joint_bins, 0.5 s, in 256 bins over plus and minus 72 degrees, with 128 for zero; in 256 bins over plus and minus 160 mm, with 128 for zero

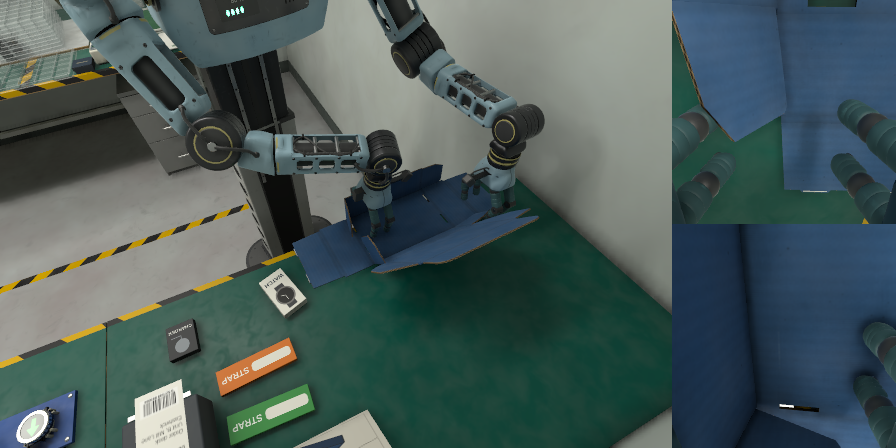R joints 30 -9 -68 62 32 -86 71, 327 96 24, -14 1 -99, 98 -15 -14, 92, tips 18 -54 131, 19 53 131, -19 53 132, -19 -54 131. L joints 17 23 -12 76 26 -89 -3, 477 322 50, 1 -1 -100, -99 15 -2, 62, tips 19 38 131, 19 -40 131, -19 -39 131, -19 38 131. Torso joints 843. Base. Camera 724 -239 659, -53 31 -79, 56 83 -5

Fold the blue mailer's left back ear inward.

128 128 128 128 128 128 128 207 129 128 128 128 129 128 128 130 127 128 126 128 94 129 137 167 128 134 135 137 128 128 128 128 129 128 128 128 128 128 128 128 128 128 128 128
